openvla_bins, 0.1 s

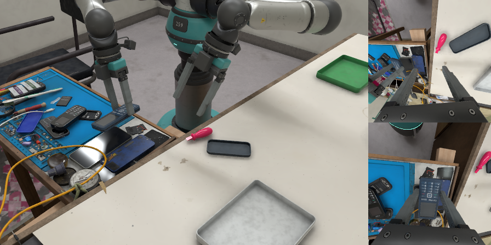R -167 -39 895, 16 88 46, 74 20 -64, 55. L 13 -50 807, -41 79 45, 74 57 -34, 66. Camera 606, 0 -79 -61

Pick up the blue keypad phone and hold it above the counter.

128 122 125 120 134 119 145 131 120 132 134 122 134 211
